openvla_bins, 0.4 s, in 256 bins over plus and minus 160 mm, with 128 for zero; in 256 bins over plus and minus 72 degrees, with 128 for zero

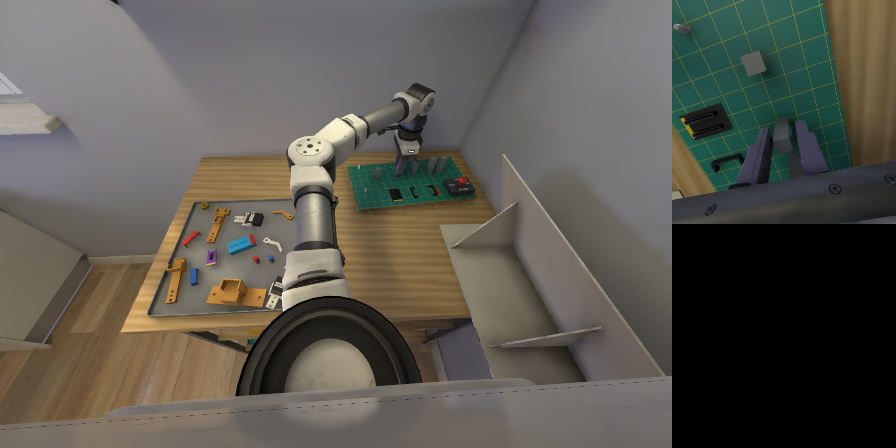R 215 -195 768, 0 58 82, -5 -82 58, 27. Base. Head -3 54. Camera 570, 0 -58 -81

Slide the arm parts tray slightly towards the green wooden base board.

85 115 93 128 128 128 62 128 128 128 128 128
